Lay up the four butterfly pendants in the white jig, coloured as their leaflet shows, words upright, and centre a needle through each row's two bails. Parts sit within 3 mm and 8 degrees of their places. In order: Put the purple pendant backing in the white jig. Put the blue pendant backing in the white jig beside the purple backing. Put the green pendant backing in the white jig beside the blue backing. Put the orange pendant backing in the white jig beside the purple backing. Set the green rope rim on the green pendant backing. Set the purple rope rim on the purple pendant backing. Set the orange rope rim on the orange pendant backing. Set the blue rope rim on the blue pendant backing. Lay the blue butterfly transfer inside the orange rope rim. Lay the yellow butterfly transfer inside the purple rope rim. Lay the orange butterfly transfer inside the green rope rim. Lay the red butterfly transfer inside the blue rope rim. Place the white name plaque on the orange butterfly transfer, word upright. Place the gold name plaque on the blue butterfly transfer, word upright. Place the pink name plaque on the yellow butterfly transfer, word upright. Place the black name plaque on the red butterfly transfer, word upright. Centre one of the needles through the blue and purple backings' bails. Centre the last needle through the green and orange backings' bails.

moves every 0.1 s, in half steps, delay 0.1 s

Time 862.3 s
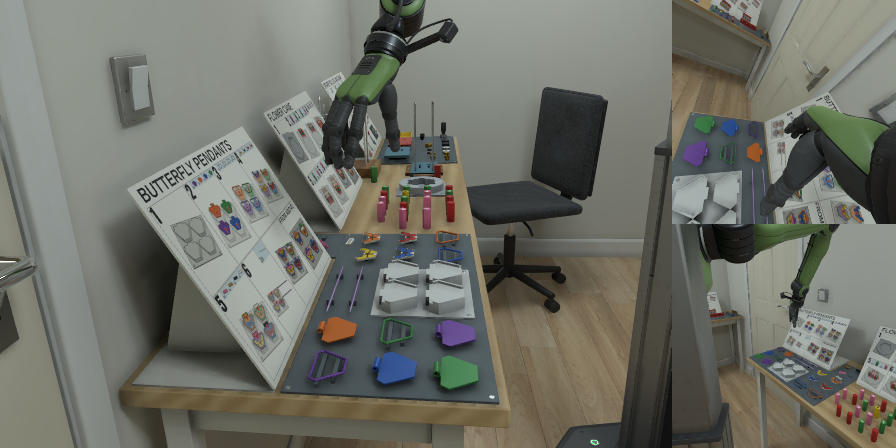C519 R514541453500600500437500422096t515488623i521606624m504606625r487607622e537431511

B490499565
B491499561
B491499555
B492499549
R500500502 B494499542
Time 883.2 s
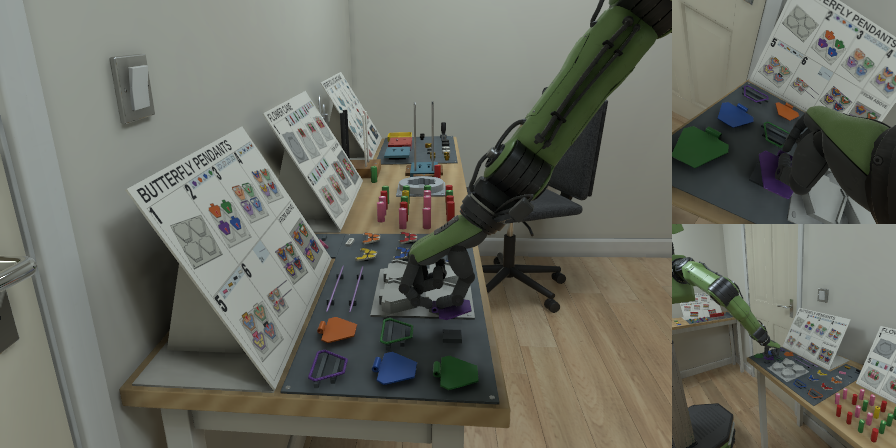C519 R531595441497599487402500520000t517539606i519558607m506545563r490542556e602491452

R508504576
R511502561498502500500
R507500542
R503500522
hold
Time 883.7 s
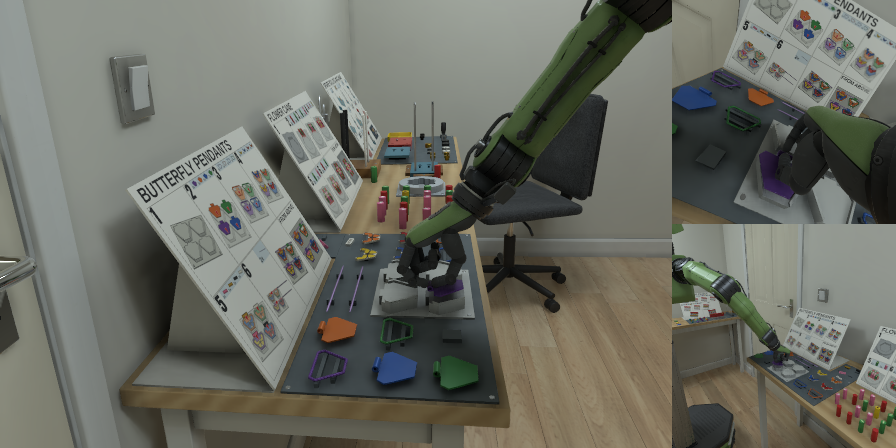C519 R532595457497599485402500521000t517539606i519558607m506545563r490542556e602491452

hold
hold
hold
Rt501505498r500501499
hold
hold
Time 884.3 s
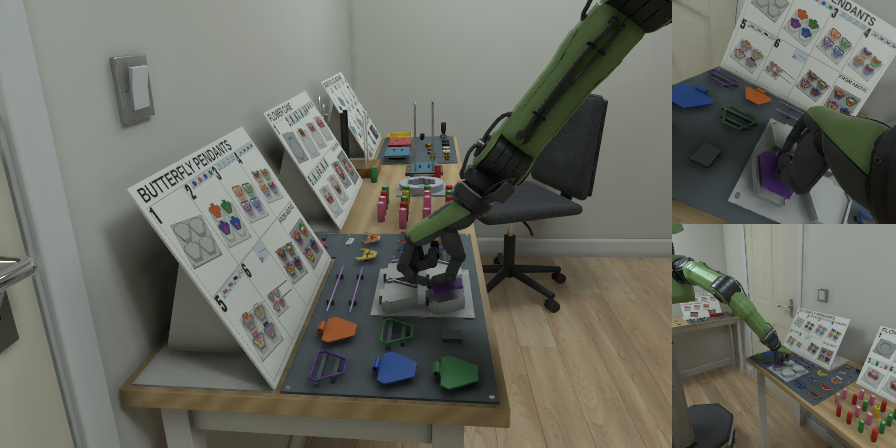C519 R532595457497599486402500521000t518539606i519558607m506545563r490543556e602491452

hold
R500496500
R500484500e502486500
R500468500e504472499
R502460498e504464499
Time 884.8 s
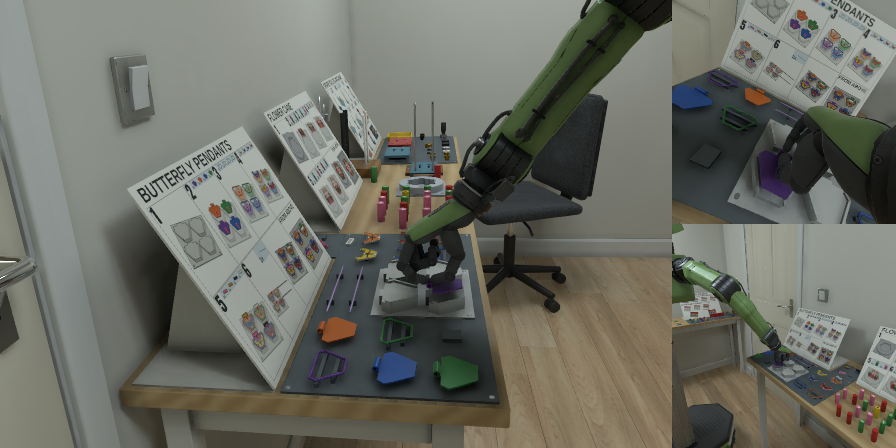C519 R532593458497599486402500521000t518539607i519558607m506545563r490543555e602488452

R502466498e504468499
R502482500e502484500
hold
hold
hold
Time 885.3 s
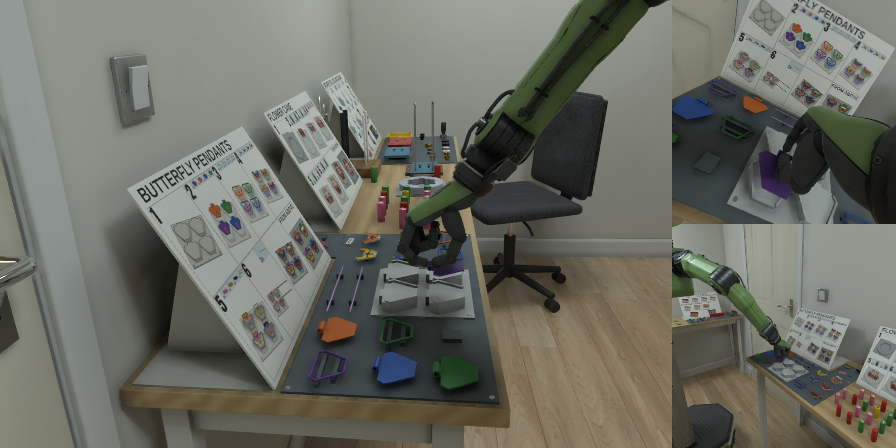C519 R533587457497599486402500521000t518539607i519558607m506545563r490543555e602483452

hold
R500506502503500505500
R501514506506502511500
R501522506509504512500
R500526500509502512500
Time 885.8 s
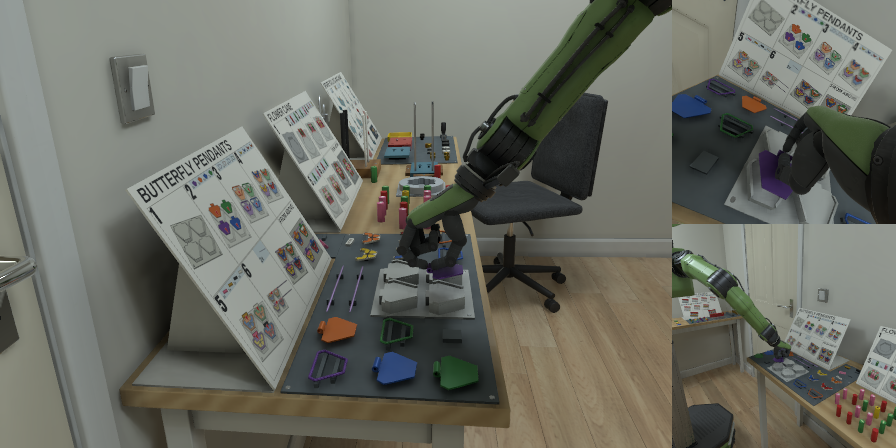C519 R532590458492599489403495522000t518539607i519558607m506545563r490543555e608490450

R499524496506502511500
R499520494506502507500
R499516494505502505500
R499512494
hold
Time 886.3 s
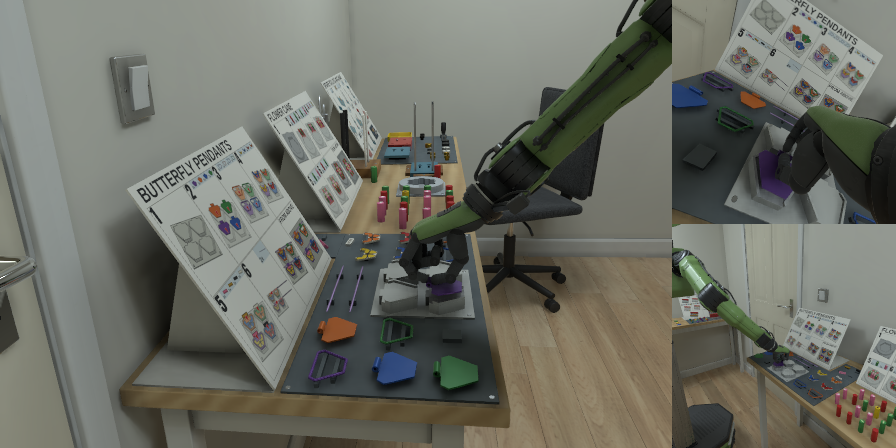C519 R532595458485599494404487523000t518539607i519558607m506545563r490543555e613500446

Rt501505496i500497499
hold
hold
R500504500
R500510500
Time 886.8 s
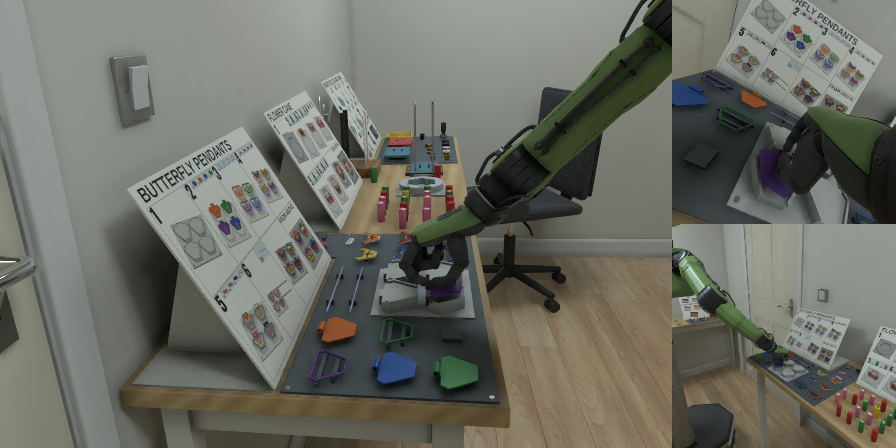C519 R532596457485599494404486523000t518539606i518558608m506545563r490543555e613500446

R500514500
R500510500
hold
R500502500
hold
